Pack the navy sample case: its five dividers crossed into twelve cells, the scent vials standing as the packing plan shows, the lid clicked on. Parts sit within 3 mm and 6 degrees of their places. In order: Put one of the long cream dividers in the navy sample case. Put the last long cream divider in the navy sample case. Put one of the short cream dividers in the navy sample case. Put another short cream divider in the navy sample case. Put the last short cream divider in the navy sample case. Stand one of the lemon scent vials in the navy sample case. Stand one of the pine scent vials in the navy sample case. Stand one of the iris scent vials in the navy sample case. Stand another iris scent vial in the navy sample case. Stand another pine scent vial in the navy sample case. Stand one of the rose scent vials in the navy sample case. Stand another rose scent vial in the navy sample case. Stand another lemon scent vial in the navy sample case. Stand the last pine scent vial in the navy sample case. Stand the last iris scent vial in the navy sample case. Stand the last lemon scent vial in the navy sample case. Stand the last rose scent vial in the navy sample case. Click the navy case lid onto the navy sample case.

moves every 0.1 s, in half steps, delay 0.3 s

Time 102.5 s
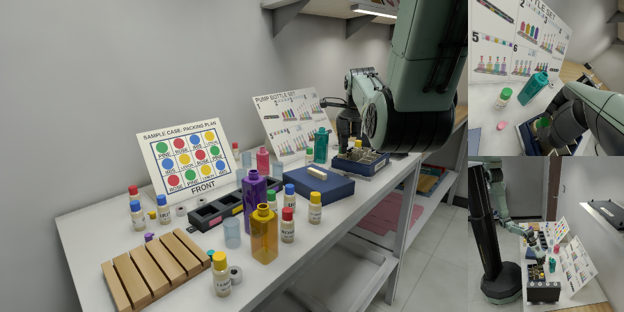C519 R591573459502600500527500596008t520537649i521574650m508554576r487551568e565524345

Rt501506499i501494499
Rt500499500i500499500
Ri500501500
hold
Rt501500500i500501500
Rt501499500i500501500
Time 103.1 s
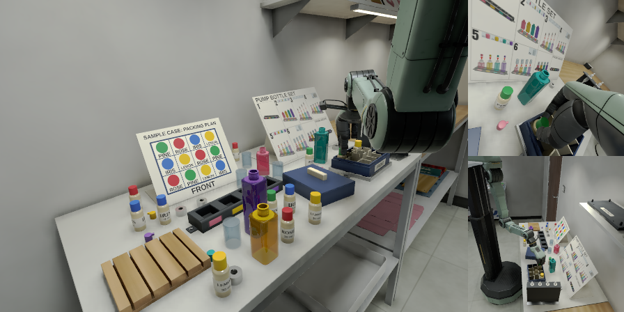C519 R592573459502600500527499596011t519535649i521575650m508554576r487551568e565524345

Rt500496500i499504500
hold
R500500500i500502500m500500502r500499503
Rm500498508r500499506
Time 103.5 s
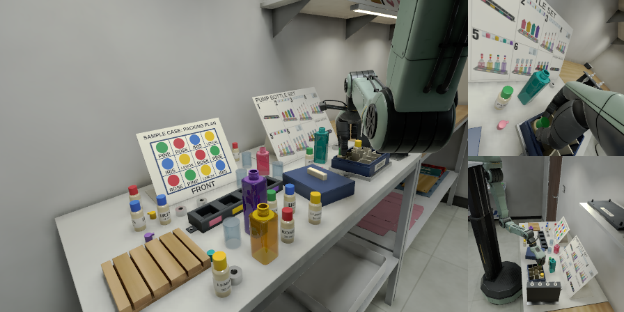C519 R591573459502600500527499596013t520534649i521578650m508554576r487551568e565524345

R500488500m500499505r500499506
R500468500m500497506r500499506
R489456497m500498505r500499505
R469460486r500499505
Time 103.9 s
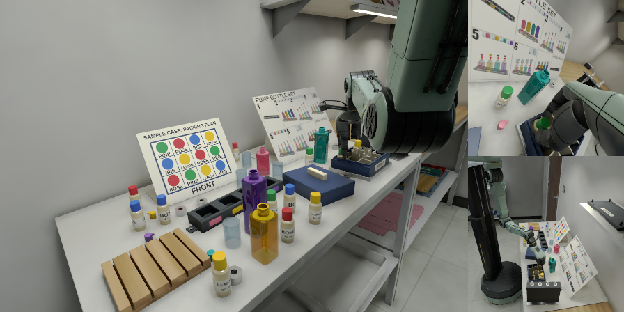C519 R591571459502600500527499596016t520532649i521580650m508553582r487550574e565524345

R443468475498498499500m500500503r500499503
R418474468498496499500m500501502
R401482463
R398488459499498502500m500501502
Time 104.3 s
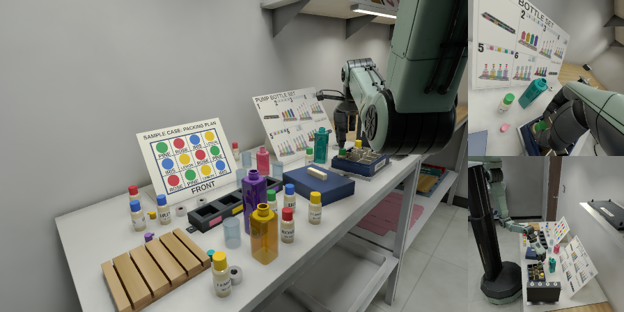C519 R585564456502600500527499596015t520532649i521580650m508550587r487549579e563524343

R398492459499496502500m500501502
R399494461
R399494461498496501500
R396494460
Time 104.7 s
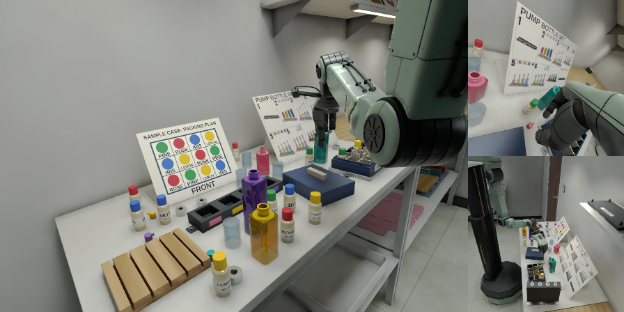C519 R563560447502600500525500597015t520532649i521580650m508552589r487548580e560525334

R396496458499496502500
R398496457499496502500
R400498457499496502500
R400498457499496502500
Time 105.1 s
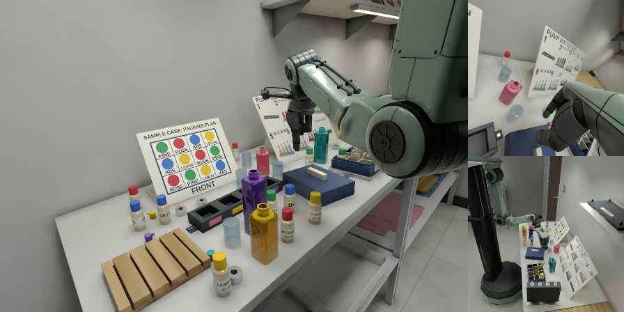C519 R537559437503600500522500598016t520532649i521580650m508552590r487548580e559526328

R399498455499496502500
R399498455499496502500
R398500453499494502500
R398498453
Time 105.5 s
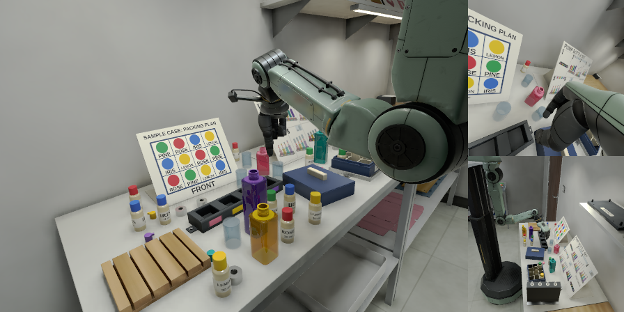C519 R518558428502600500520499598016t520532649i521580650m508552590r487548580e558526328

R400498452498496501500
R400498452496496501500
R400500450497496503500
R400498450499496502500
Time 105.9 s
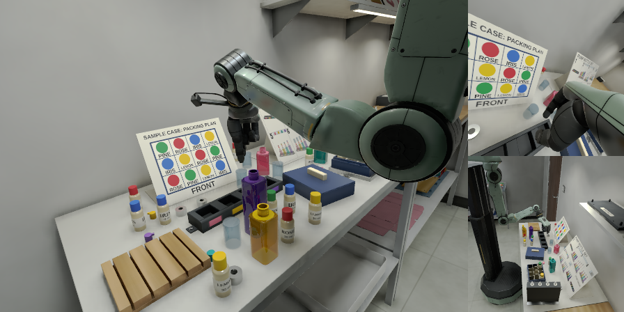C519 R496557418502600500517499598016t520532649i521580650m508552590r487548580e554525330

R400498452499494502500
R400498452
R400500452499496502500
R400500452
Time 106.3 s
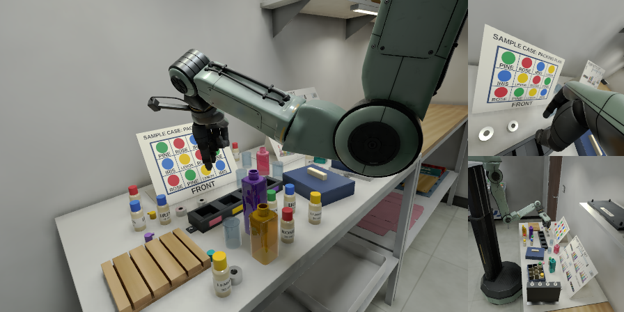C519 R474557407501600500514500599016t520532649i521580650m508552590r487548580e544524334

R402502452498496501500
R402504452498494501500
R407510455
R419518459501496502500
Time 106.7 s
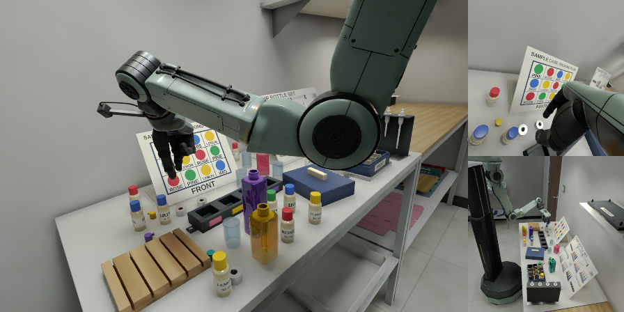C519 R449558394501600500511500599016t520532649i521580650m508552590r487548580e530521336

R443526471
R473534485
R493530496
R500516500
